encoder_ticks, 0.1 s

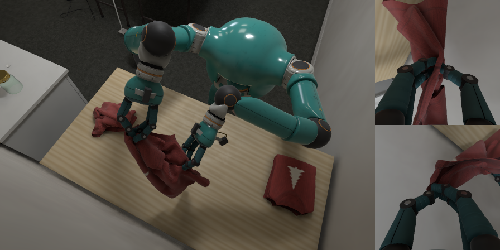R joints 146 52 -58 67 70 -99 -83, 671 -141 452, 71 0 -70, -40 82 -41, 0, tips 0 -2 142, 12 -4 141, -12 9 147. L joints 132 48 -62 95 -120 85 105, 648 -5 313, 78 -17 -60, 58 55 61, 0, tips 0 7 143, 12 -8 145, -12 -8 145. Torso joints 328. Base. Camera 812 75 950, -40 -19 -90, -44 90 1
3711,2643,1386,2808,2844,926,1104,0,0,-2,142,12,-4,141,-12,9,147,3554,2592,1344,3131,678,3021,3238,0,0,7,143,12,-8,145,-12,-8,145,328,0,0,2048

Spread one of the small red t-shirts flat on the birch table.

3708,2648,1377,2822,2840,934,1025,0,0,17,130,12,-13,136,-12,-13,135,3571,2613,1344,3117,702,3028,3158,0,0,1,141,12,-3,143,-12,-3,143,328,0,0,2048
